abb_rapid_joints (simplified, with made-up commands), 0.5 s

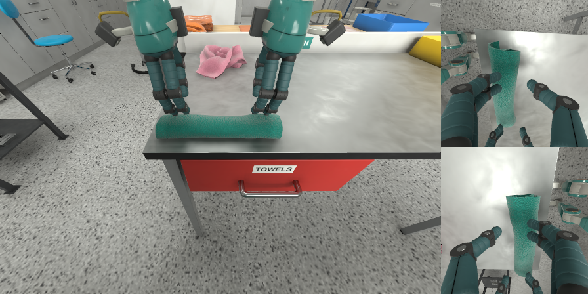R joints 111 42 -117 97 106 -46 -113, 464 -78 874, 5 10 -99, -100 -1 -5, 42, tips 0 -30 146, 12 29 146, -12 29 146. L joints 110 42 -116 97 107 -46 -114, 464 78 874, 4 -11 -99, 100 0 4, 42, tips 0 30 145, 12 -29 147, -12 -29 147. Torso joints 482. Base. Head 0 48. Camera 187 0 1036, 67 0 -74, 0 -100 0
T_ROB_R: MoveAbsJ [111.0,41.7,-116.5,97.4,106.4,-45.9,-113.0], v10, fine, tool0;
T_ROB_R: g_MoveTo 42.3;
T_ROB_R: Set_thumb [0.0,-30.4,145.6];
T_ROB_R: Set_index [11.5,29.0,146.3];
T_ROB_R: Set_middle [-11.5,28.9,146.3];
T_ROB_L: MoveAbsJ [110.3,42.4,-115.8,97.4,106.7,-45.7,-113.6], v10, fine, tool0;
T_ROB_L: g_MoveTo 42.1;
T_ROB_L: Set_thumb [0.0,29.9,145.3];
T_ROB_L: Set_index [11.5,-29.4,146.7];
T_ROB_L: Set_middle [-11.5,-29.3,146.6];
Set_torso [482.0];
Set_base [0.0,0.0,0.0];
Set_head [0.0,47.9];

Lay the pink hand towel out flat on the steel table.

T_ROB_R: MoveAbsJ [112.5,42.0,-117.0,98.1,105.4,-45.3,-112.0], v20, fine, tool0;
T_ROB_R: g_MoveTo 42.7;
T_ROB_R: Set_thumb [0.0,-31.2,145.2];
T_ROB_R: Set_index [11.5,29.9,146.1];
T_ROB_R: Set_middle [-11.5,28.8,146.2];
T_ROB_L: MoveAbsJ [111.5,43.0,-116.0,98.1,105.4,-45.3,-112.3], v20, fine, tool0;
T_ROB_L: g_MoveTo 42.6;
T_ROB_L: Set_thumb [0.0,30.7,145.6];
T_ROB_L: Set_index [11.5,-30.2,146.3];
T_ROB_L: Set_middle [-11.5,-30.3,146.1];
Set_head [-0.1,47.9];
